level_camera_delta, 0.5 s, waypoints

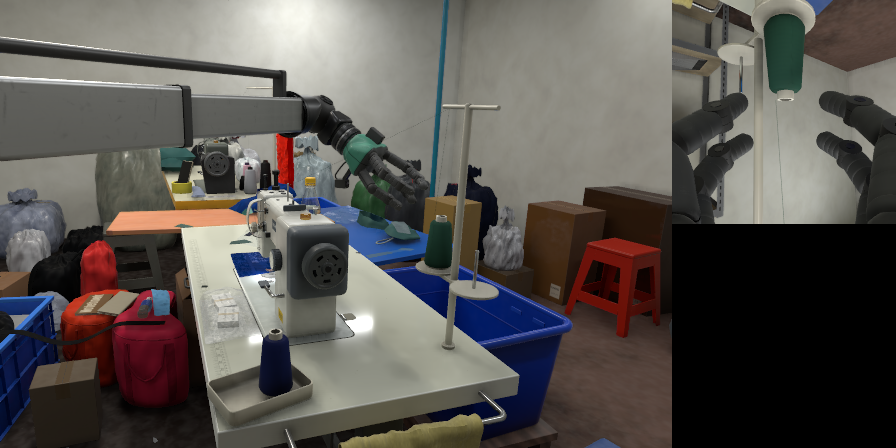R 140 159 902, 72 56 -41, 50 0 87, 53, tips 19 -34 147, 18 34 146, -18 35 147, -18 -34 147. Camera 427, 1 24 97, 100 -3 0

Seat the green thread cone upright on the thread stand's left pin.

R492493505498500496501t500500500i500500500m500500500r500500500
